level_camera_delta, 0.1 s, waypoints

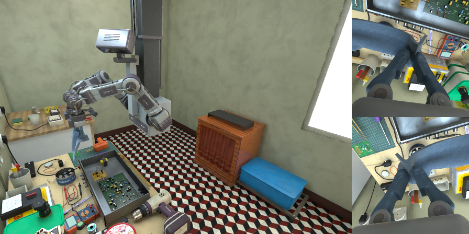R -531 451 891, 0 100 0, 61 0 -79, 4. L -462 450 803, 0 100 1, 62 1 -79, 3. Base. Camera 758, 2 38 93, 100 -4 0

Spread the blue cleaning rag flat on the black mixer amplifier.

R500500500500500500502 L500500500500499500501 B478589508
